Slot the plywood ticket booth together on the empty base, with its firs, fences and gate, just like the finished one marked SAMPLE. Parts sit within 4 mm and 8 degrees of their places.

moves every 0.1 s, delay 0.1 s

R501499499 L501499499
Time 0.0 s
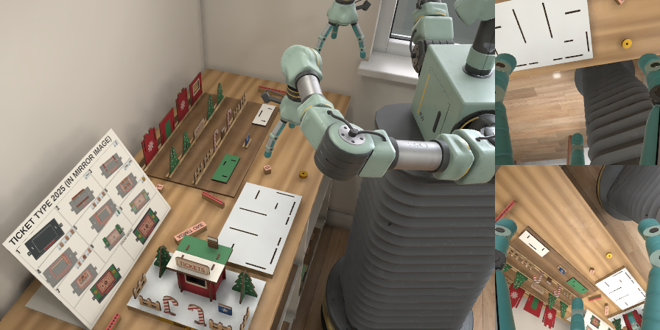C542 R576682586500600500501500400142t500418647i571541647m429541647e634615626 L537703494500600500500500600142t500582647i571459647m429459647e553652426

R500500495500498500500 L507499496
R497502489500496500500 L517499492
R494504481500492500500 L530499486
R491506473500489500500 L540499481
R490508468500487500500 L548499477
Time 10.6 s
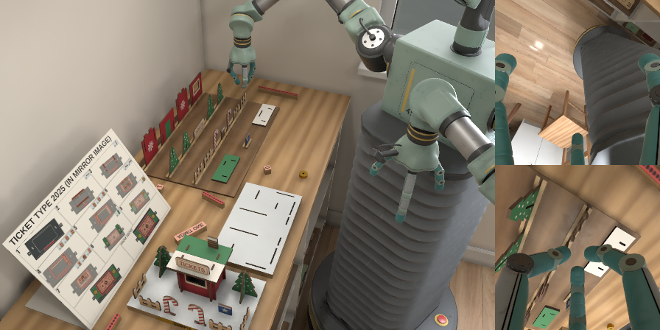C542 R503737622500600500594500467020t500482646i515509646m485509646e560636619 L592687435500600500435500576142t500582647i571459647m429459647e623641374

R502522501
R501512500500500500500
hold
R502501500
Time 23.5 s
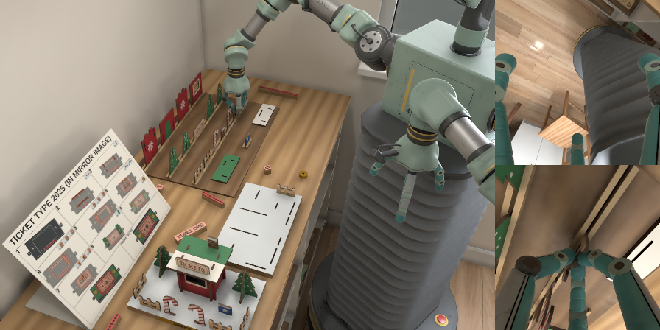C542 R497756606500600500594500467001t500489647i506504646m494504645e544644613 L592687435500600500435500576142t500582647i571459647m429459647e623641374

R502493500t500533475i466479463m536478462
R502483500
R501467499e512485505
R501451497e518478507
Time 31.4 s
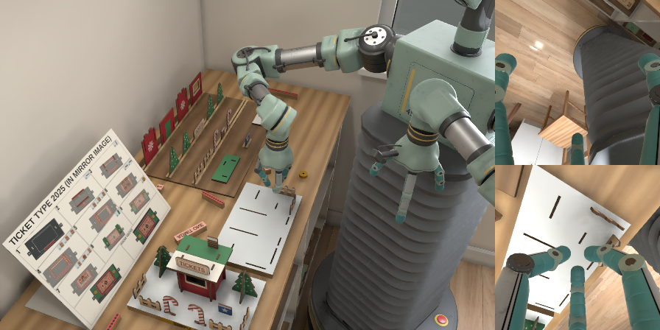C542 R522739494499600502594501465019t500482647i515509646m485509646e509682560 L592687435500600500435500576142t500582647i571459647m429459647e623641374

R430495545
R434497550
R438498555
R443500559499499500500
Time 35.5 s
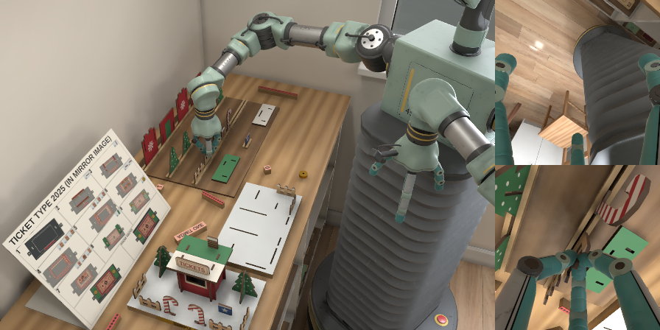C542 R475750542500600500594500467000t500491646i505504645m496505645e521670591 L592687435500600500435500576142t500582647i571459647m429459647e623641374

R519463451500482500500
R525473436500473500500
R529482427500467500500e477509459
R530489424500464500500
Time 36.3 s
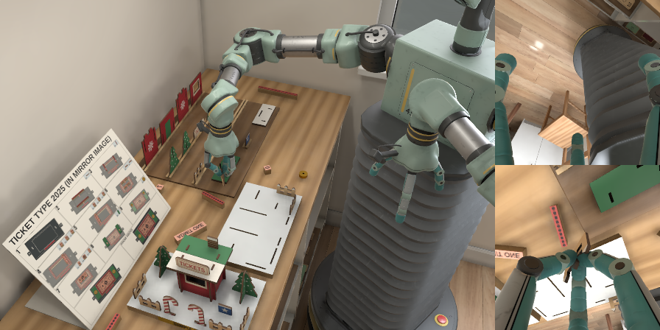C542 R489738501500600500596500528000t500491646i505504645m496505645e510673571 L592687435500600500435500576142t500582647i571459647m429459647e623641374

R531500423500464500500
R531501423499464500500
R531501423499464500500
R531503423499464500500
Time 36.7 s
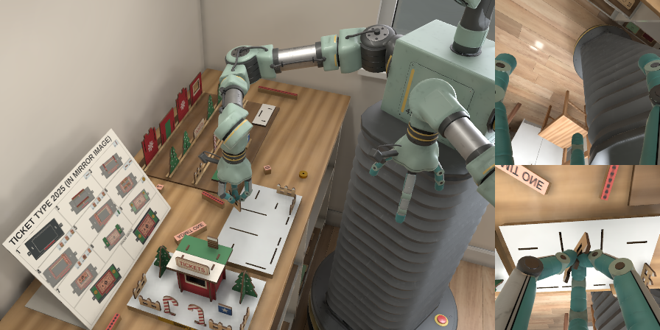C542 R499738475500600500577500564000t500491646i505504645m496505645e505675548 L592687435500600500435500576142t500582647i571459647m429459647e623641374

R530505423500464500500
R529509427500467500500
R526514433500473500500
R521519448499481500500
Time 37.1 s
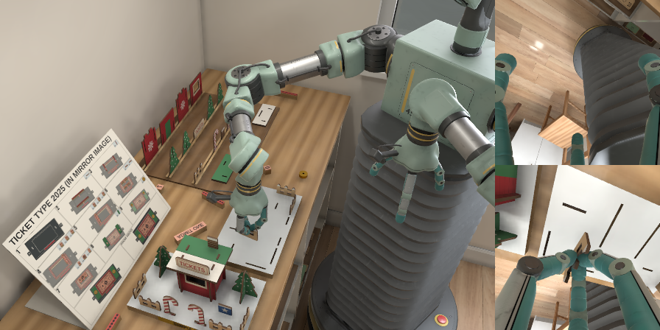C542 R508741450500600501546499589000t500491646i505504645m496505645e505676523 L592687435500600500435500576142t500582647i571459647m429459647e623641374

R514522468499489500500
R507521485
R503517496
R501511500
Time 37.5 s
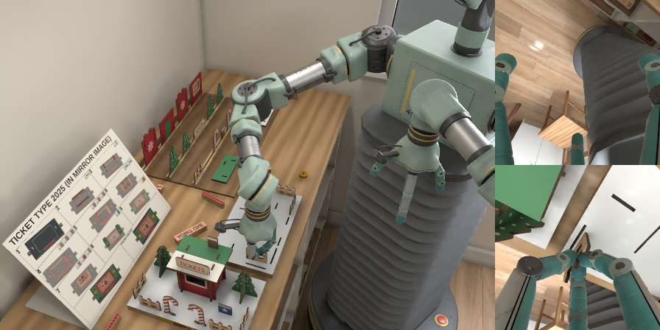C542 R512748439500600500534499594000t500491646i505504645m496505645e510679509 L592687435500600500435500576142t500582647i571459647m429459647e623641374

hold
hold
hold
hold
hold
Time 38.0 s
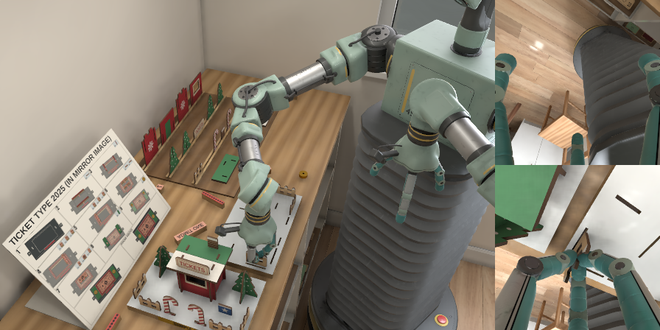C542 R512750439500600500534500594000t500491646i505504645m496505645e510681509 L592687435500600500435500576142t500582647i571459647m429459647e623641374

hold
R501499502
hold
R500499502
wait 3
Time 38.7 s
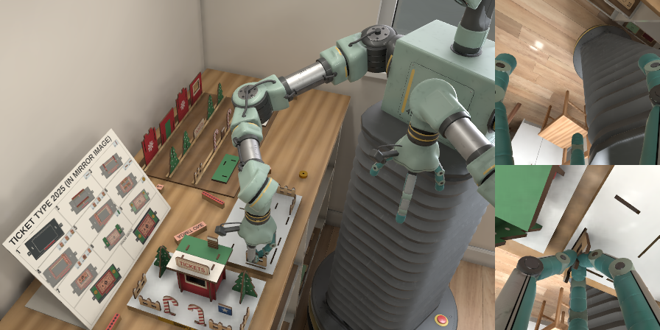C542 R512750439500600500534500594000t500491646i505504645m496505645e510681509 L592687435500600500435500576142t500582647i571459647m429459647e623641374

R501500501499500502500
R501502501499501503500
R501504502
R501505501
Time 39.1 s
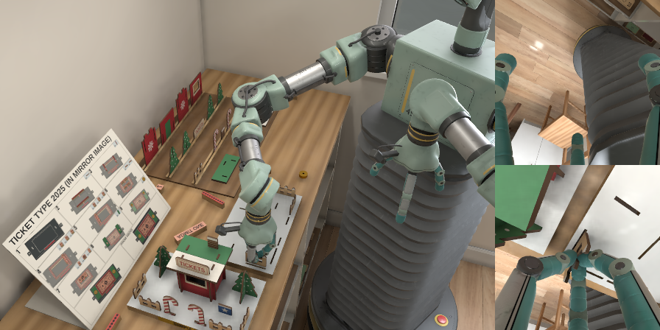C542 R512751439498600499534501594000t500491646i505504645m496505645e510681509 L592687435500600500435500576142t500582647i571459647m429459647e623641374

R500506501
R500506501
R501504501
hold
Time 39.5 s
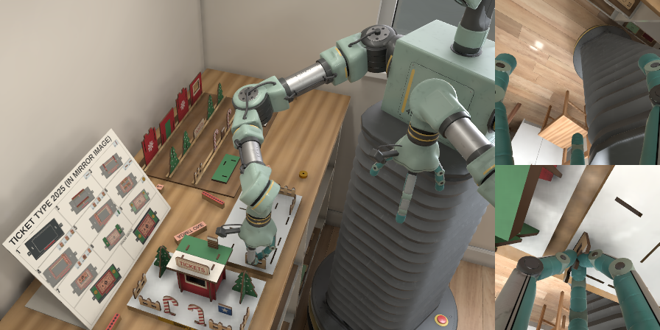C542 R511753439498600499535502594000t500491646i505504645m495505645e510683509 L592687435500600500435500576142t500582647i571459647m429459647e623641374

R501500501
hold
hold
R501497501
R501495501
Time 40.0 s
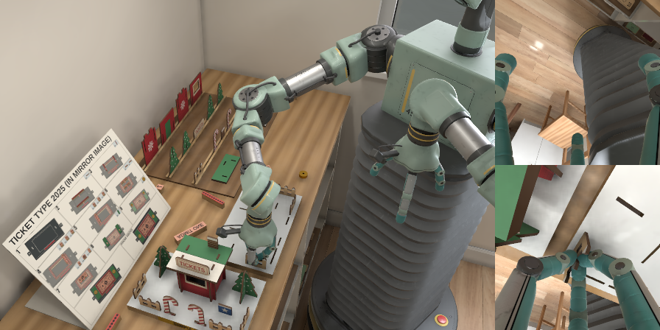C542 R512753439498600499535502594000t500491646i505504645m496505645e511683509 L592687435500600500435500576142t500582647i571459647m429459647e623641374

R501495501500500499500
R501496500500500497500
R501498500
R501500500
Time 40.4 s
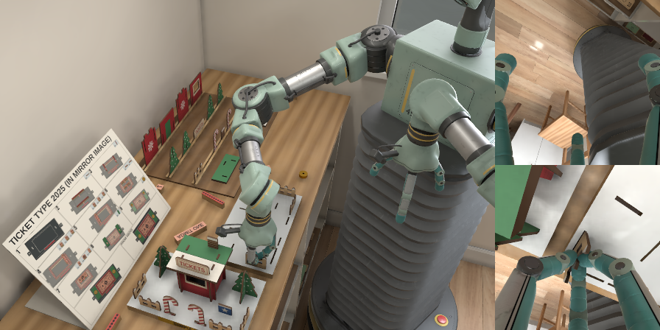C542 R512753439499600499535501594000t500491646i505505645m496505645e510683509 L592687435500600500435500576142t500582647i571459647m429459647e623641374

R501502500
R501503501
hold
hold
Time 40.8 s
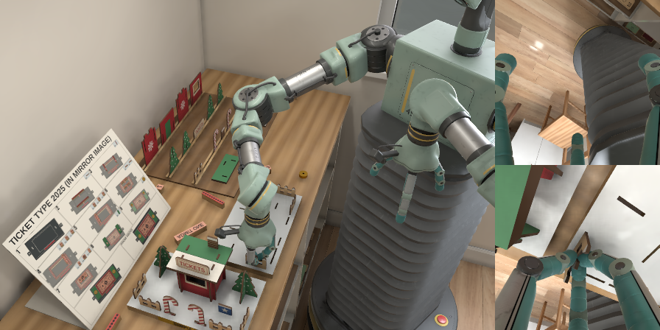C542 R512753439500600499535501594000t500491646i505505645m496505645e511683509 L592687435500600500435500576142t500582647i571459647m429459647e623641374

hold
R501497501
R501495501
R501494501501500502500
R501495501501501504500
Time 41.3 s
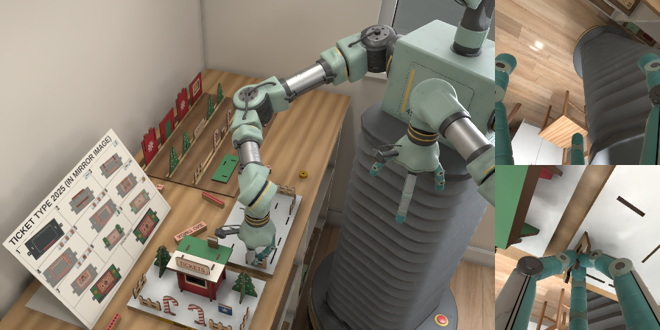C542 R512753439500600499535501594000t500491646i505505645m496505645e511683509 L592687435500600500435500576142t500582647i571459647m429459647e623641374

R501498500
R501501500
R501503500
R501503501
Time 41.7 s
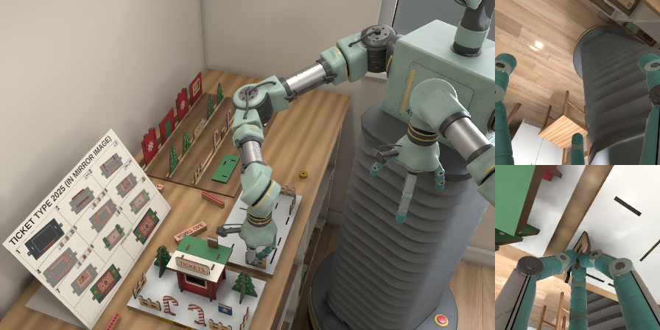C542 R512753439497600500535501594000t500491646i505505645m496505645e510682509 L592687435500600500435500576142t500582647i571459647m429459647e623641374

R501502501
hold
hold
R500497501
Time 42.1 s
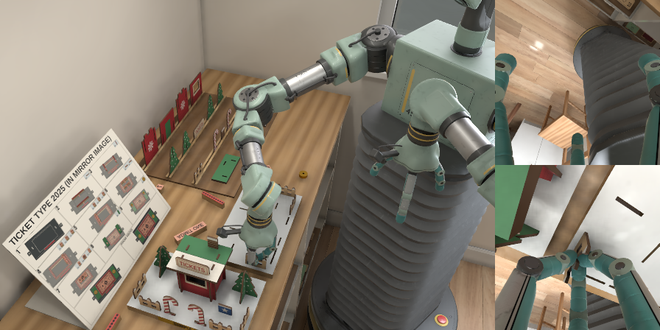C542 R512754439497600500535501593000t500491646i505505645m496505645e511683509 L592687435500600500435500576142t500582647i571459647m429459647e623641374

R501495501
R501495501500500499500
R502496501500499498500
R501498501
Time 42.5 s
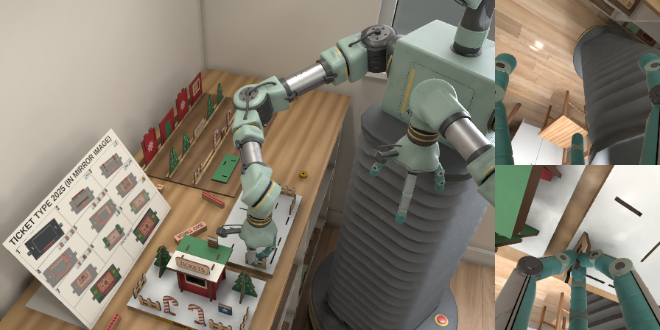C542 R512753439497600500535501593000t500491646i505505645m496505645e511682509 L592687435500600500435500576142t500582647i571459647m429459647e623641374

R501500501
R501502500500500499500
R501503500
hold
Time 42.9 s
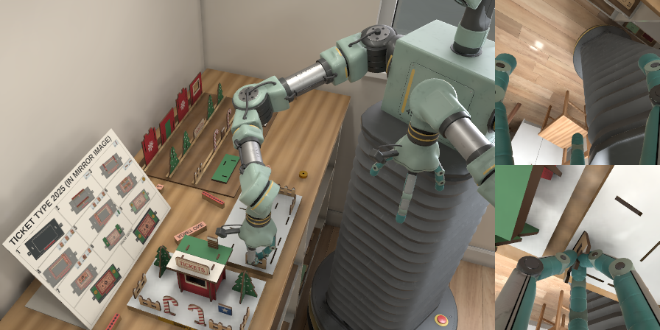C542 R512753439499600500535500594000t500491646i505505645m496505645e511683509 L592687435500600500435500576142t500582647i571459647m429459647e623641374

hold
hold
R501499501
R501497501
R501497501499500500500
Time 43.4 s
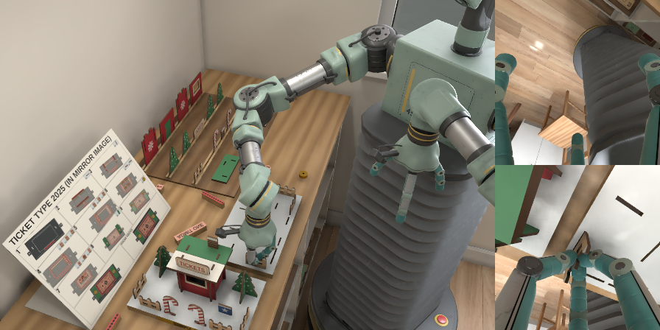C542 R512753439499600500535500594000t500491646i505505645m496505645e511683509 L592687435500600500435500576142t500582647i571459647m429459647e623641374

R500497500498500501500
R500498500
R501499500
R501501500
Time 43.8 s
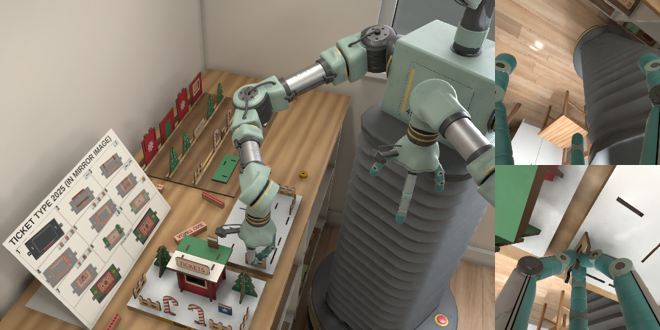C542 R511753439499600499535502594000t500491646i505505645m496505645e510683509 L592687435500600500435500576142t500582647i571459647m429459647e623641374

R501503500
hold
hold
hold
R501499501
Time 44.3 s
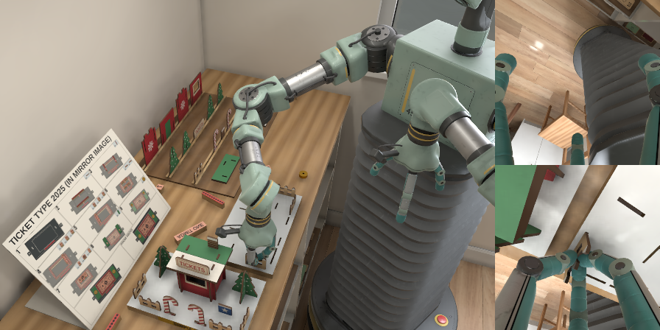C542 R512753439498600498535502594000t500491646i505505645m496505645e511683509 L592687435500600500435500576142t500582647i571459647m429459647e623641374

R501497501
R501497502
hold
R502498503
R501499502
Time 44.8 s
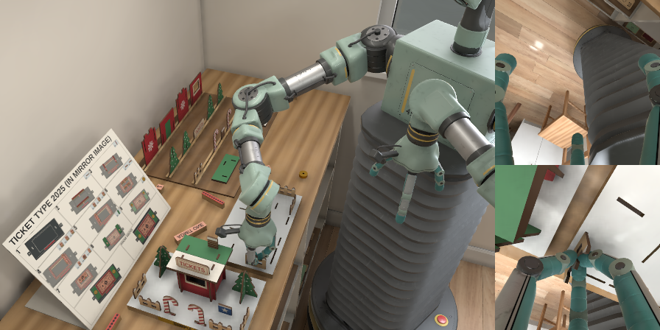C542 R512753439499600499535502594000t500491646i505505645m496505645e510683510 L592687435500600500435500576142t500582647i571459647m429459647e623641374

R501501502
R501503501
hold
hold
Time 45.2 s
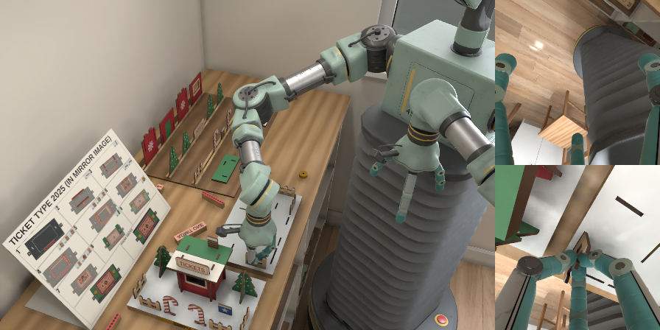C542 R512753439498600498535502594000t500491646i505505645m496505645e510683510 L592687435500600500435500576142t500582647i571459647m429459647e623641374

R501499501
R501497501
R501497500
R501497499501500500500
hold
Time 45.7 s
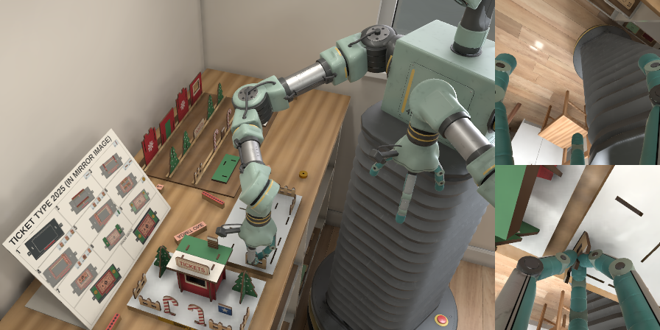C542 R512753439499600499535502594000t500491646i505505645m496505645e510683510 L592687435500600500435500576142t500582647i571459647m429459647e623641374

R501499500
R501501501
R501503501
hold
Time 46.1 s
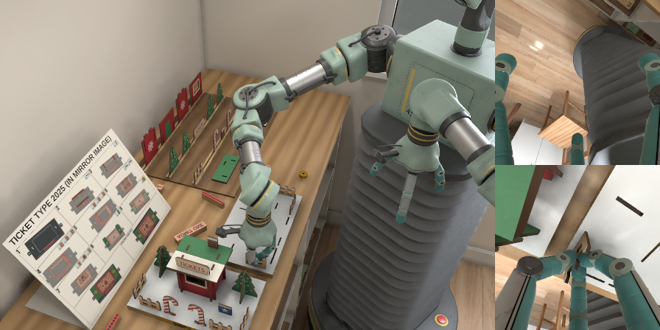C542 R512753439499600499535501594000t500491646i505505645m496505645e510682509 L592687435500600500435500576142t500582647i571459647m429459647e623641374

hold
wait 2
R501500501
R501502501t500525483i472482474m528482473
R501503501t500509495i489493493m511493493
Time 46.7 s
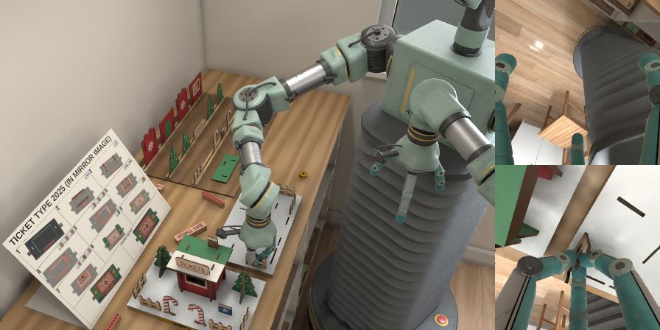C542 R512754439499600499535501594000t500491646i505505645m496505645e511683509 L592687435500600500435500576142t500582647i571459647m429459647e623641374

Rt500499500i501500500m499500500
R500501500t500498500i502501500m499501500
Rt500498500i502501500m498501500
Rt500497499i503502499m497502499
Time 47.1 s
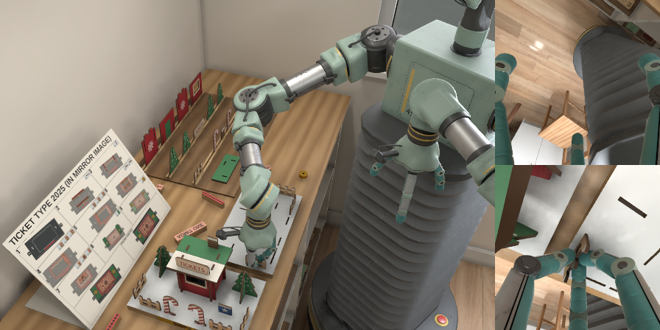C542 R512755439499600499535501594004t500488647i507506646m493506646e511684509 L592687435500600500435500576142t500582647i571459647m429459647e623641374

R501499501t500494499i506503500m493503500
Rt500494500i506503501m493503501
Rt500497501i505502502m494502501
hold
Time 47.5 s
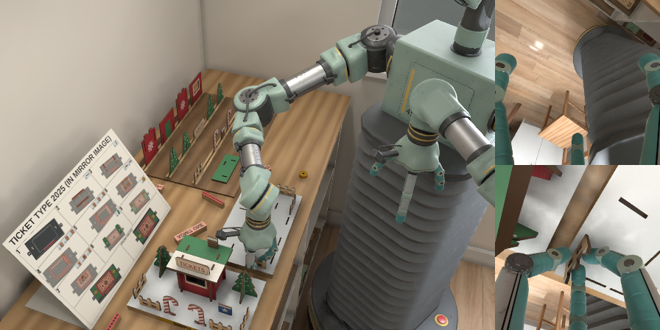C542 R512755439499600499535501594017t500482646i513509646m487509646e511684509 L592687435500600500435500576142t500582647i571459647m429459647e623641374

R501495501
R501490502i501500500
R501481502i501500500
R501470502
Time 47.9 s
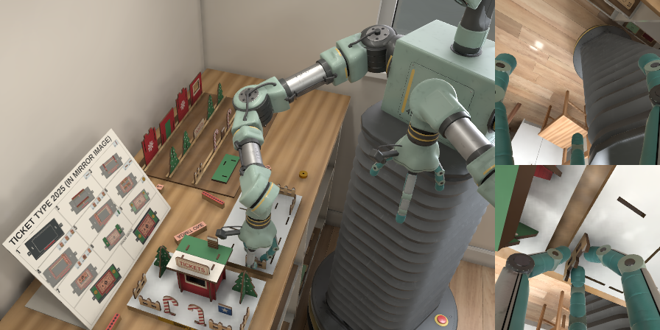C542 R512754439499600499535501594019t500482647i515509647m485509646e511683509 L592687435500600500435500576142t500582647i571459647m429459647e623641374

R498464507500502500500
R493464518500505500500e490483517
R484470534500513499500e488488532
R475478550500523499500e487493547
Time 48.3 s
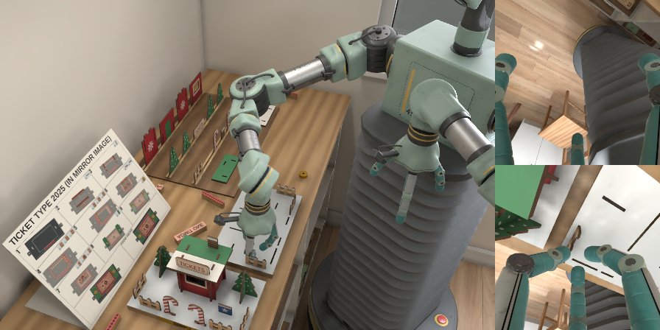C542 R511743442498600499538501593020t500482647i515509647m485509646e508677511 L592687435500600500435500576142t500582647i571459647m429459647e623641374

R468484562500532499500e488495558
R465490569500537500500e492500564
R465493571501539500500
R465496571501540500500
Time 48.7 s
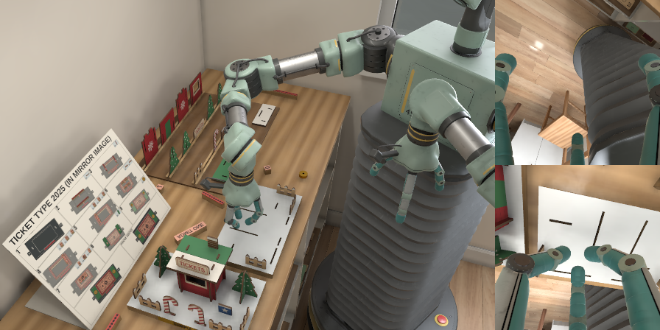C542 R500738462499600499567501574020t500482647i515509647m485509646e504675530 L592687435500600500435500576142t500582647i571459647m429459647e623641374

R465497571501540499500
R464498571500540500500
R464498571500540500500
R465499571500540500500
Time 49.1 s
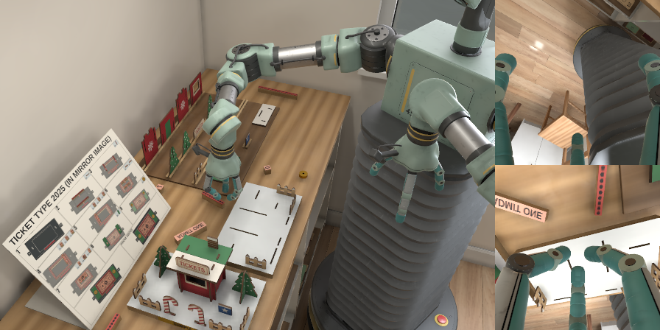C542 R488738485499600500593501537020t500482647i515509647m485509646e505675551 L592687435500600500435500576142t500582647i571459647m429459647e623641374

R465501571500540500500
R465503571500539500500
R466507567500536500500
R470510560500531500500
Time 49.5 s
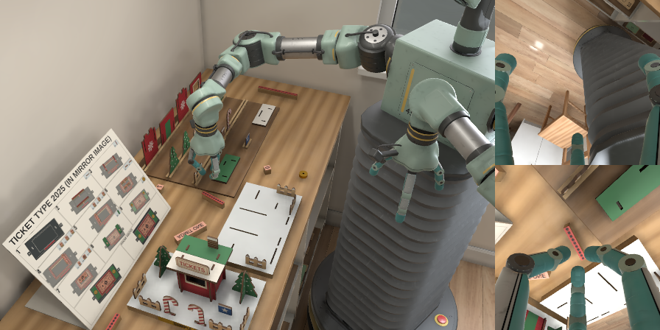C542 R477739509500600500600500493020t500482647i515509647m485509646e510674569 L592687435500600500435500576142t500582647i571459647m429459647e623641374

R477514547501523500500
R485516532501514500500
R492516517
R497513508
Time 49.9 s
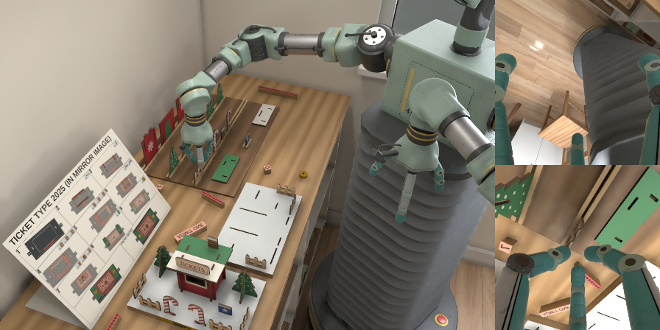C542 R469744524500600500595500468020t500482647i515509647m485509646e513674577 L592687435500600500435500576142t500582647i571459647m429459647e623641374

R500508503
hold
hold
hold
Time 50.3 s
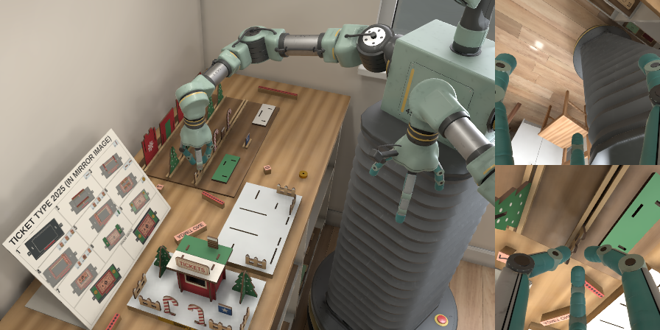C542 R468747525500600500594500467020t500482647i515509647m485509646e514675578 L592687435500600500435500576142t500582647i571459647m429459647e623641374

hold
hold
R502499499
R502498498
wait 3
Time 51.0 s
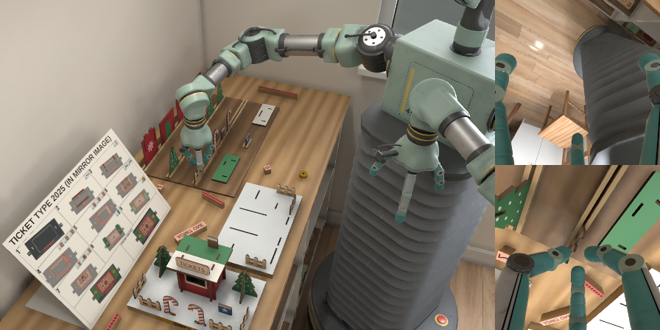C542 R469747525500600500594500467020t500482647i515509647m485509646e514675578 L592687435500600500435500576142t500582647i571459647m429459647e623641374

R501503500
R501507500
R501514500
R502518500t500505500i496498500m503498500
R502519500i496497500m504497500
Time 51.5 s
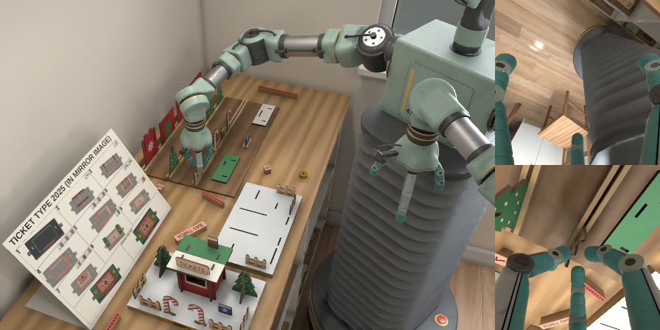C542 R468750525500600500594500467019t500482647i515509647m485509646e514676577 L592687435500600500435500576142t500582647i571459647m429459647e623641374

R502515500t500505500i496497500
R501508500t500505500i495497500m504497500
R500503500t500505500i495497500m504497500
Rt500501500i499499500m504497500
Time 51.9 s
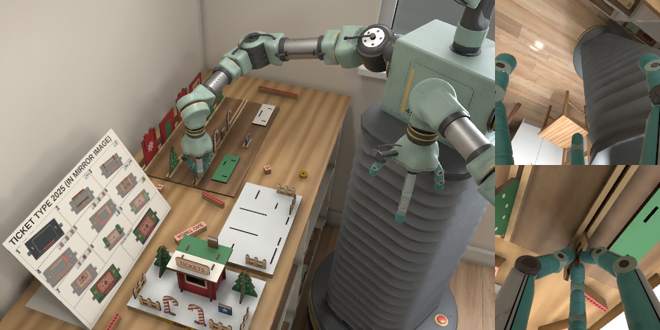C542 R469755525500600500594500467008t500488647i510506647m489506647e514679576 L592687435500600500435500576142t500582647i571459647m429459647e623641374

Rm505497500
Rt500500499m505497499
Rt500503499i498498499m502498499
Rt500516492i482489488m516490488
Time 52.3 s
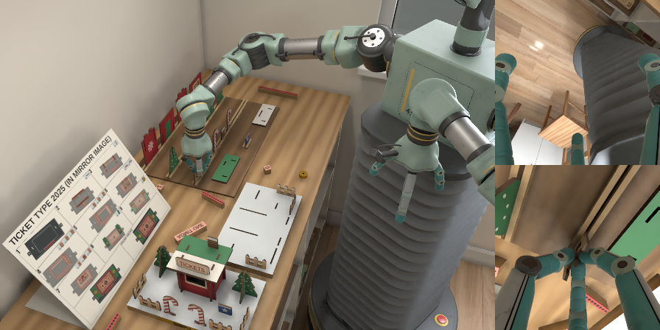C542 R468755525500600500594500467005t500487647i510506647m493505647e514679576 L592687435500600500435500576142t500582647i571459647m429459647e623641374

Rt500528482i468482473m529482473
R502493500t500534474i463478461m536478460
R502483500
R505471495
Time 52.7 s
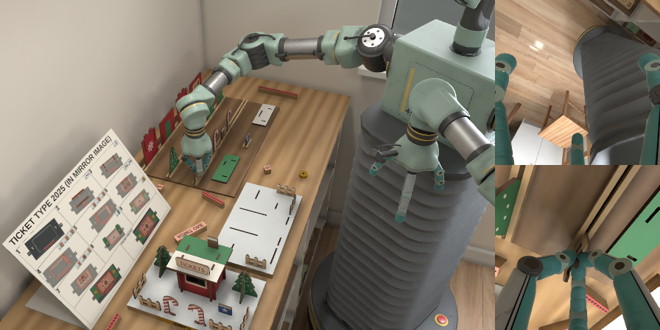C542 R468755525500600500594500467000t500491646i505504645m496504645e514679576 L592687435500600500435500576142t500582647i571459647m429459647e623641374

R512463487m534478462
R522464473
R533469457
R542478444
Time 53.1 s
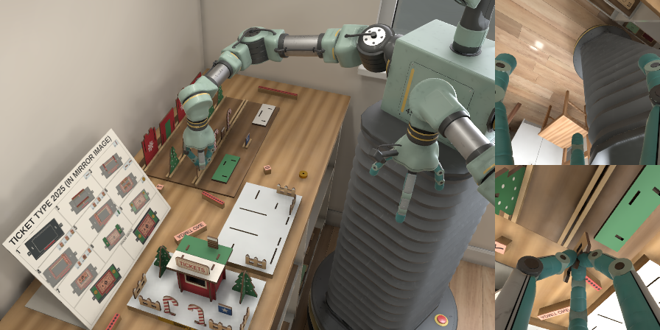C542 R472744520500600500594500467000t500491646i505504645m496504645e513675577 L592687435500600500435500576142t500582647i571459647m429459647e623641374

R547484436
R549490434
R550494434
R550497434500501500500
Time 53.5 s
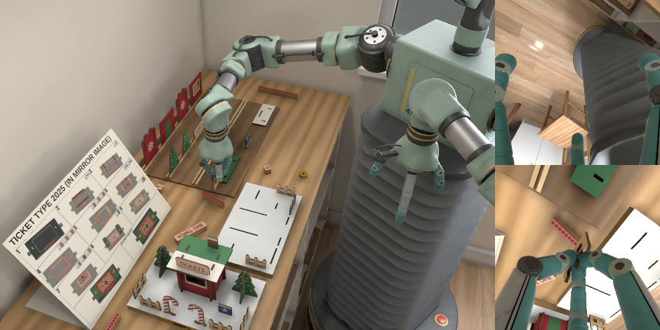C542 R486740499500600500594500467000t500491646i505504645m496504645e510677567 L592687435500600500435500576142t500582647i571459647m429459647e623641374

R551497434
R550498434
R550499434
R550501434
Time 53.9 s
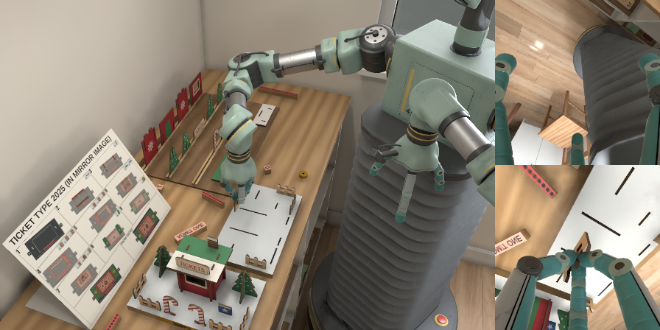C542 R502739477500600500594500466000t500491646i505504645m496504645e507681550 L592687435500600500435500576142t500582647i571459647m429459647e623641374

R550503434
R548507438e508507432
R543513444499500500500e511507439
R533518457e512508452
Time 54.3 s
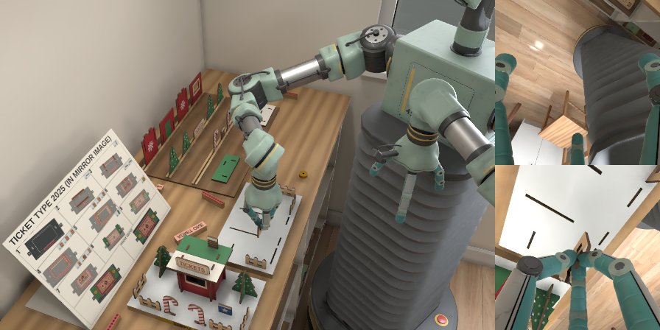C542 R517741456500600501594500466000t500491646i505504645m496504645e507685527 L592687435500600500435500576142t500582647i571459647m429459647e623641374

R522521473e510509470
R510520487e506506484
R504516497
R501511500
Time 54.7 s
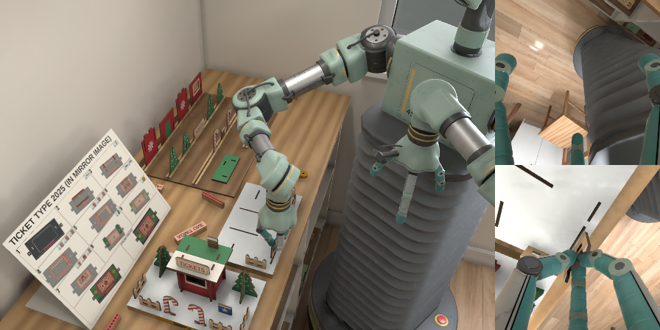C542 R524748446500600500594500466000t500491646i505504645m496504645e510687515 L592687435500600500435500576142t500582647i571459647m429459647e623641374

hold
hold
hold
hold
hold
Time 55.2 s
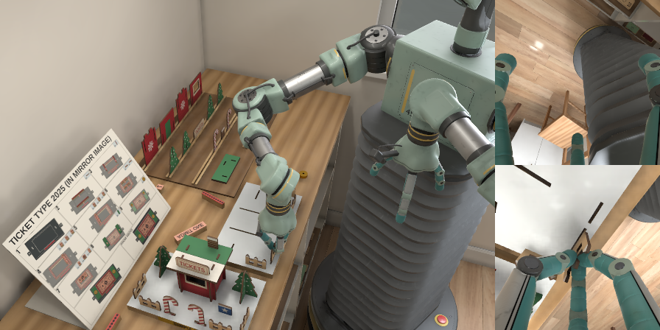C542 R524750446500600500594500466000t500491646i505504645m496504645e511688515 L592687435500600500435500576142t500582647i571459647m429459647e623641374

hold
R501499502
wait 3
R500500501501500500500
R500502500502500500500
R500504500
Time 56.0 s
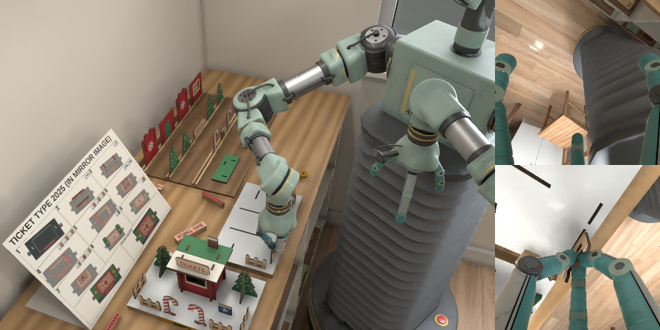C542 R524751446500600500594500466000t500491646i505504645m496504645e511689515 L592687435500600500435500576142t500582647i571459647m429459647e623641374

R501505500502500500500
R501506501
R501506501
R501504501
